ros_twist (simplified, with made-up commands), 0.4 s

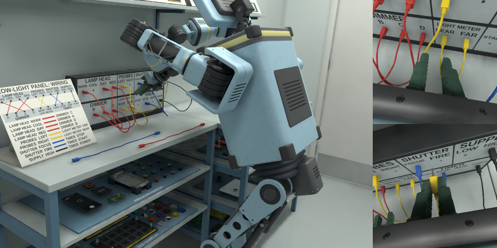R 604 -100 1122, 62 0 -79, -1 -100 0, 11. L 567 52 1020, 74 19 -65, 6 -97 -23, 21. Base. Camera -550 1263 1338, 55 -79 -27, -81 -58 5

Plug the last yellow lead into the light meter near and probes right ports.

right_twist: {linear: {x: -0.004, y: 0.181, z: -0.113}, angular: {x: 0.00, y: -0.02, z: 0.00}}
right_gripper: {position: 0.000}
left_twist: {linear: {x: -0.046, y: 0.213, z: 0.090}, angular: {x: -0.30, y: -0.01, z: 0.47}}
left_gripper: {position: 0.021}
cmd_vel: {linear: {x: 0.000, y: 0.000}, angular: {z: 0.000}}
